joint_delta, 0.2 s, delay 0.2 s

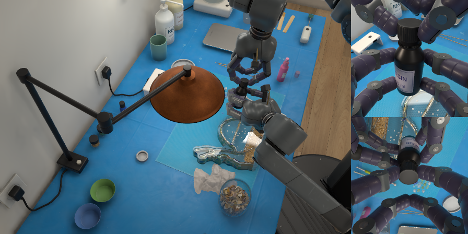R joints -4 105 20 126 -74 95 -110, 421 -297 293, 4 -9 -100, 85 -51 8, 18, tips 22 -19 175, 22 18 174, -22 6 175, -22 -6 175. L joints 30 11 -43 106 -108 68 -140, 442 -266 229, -7 -89 -45, -97 16 -17, 28, tips 22 23 175, 22 -24 175, -22 -24 175, -22 23 175. Torso joints 575. Camera 886 297 1054, -21 -56 -80, -93 38 -2

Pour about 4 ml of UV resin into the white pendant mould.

R550431496554395512182485t499528486i504458475m500458471r500542471 L496502504500506498494485t500468484i501543478m501542479r501455474
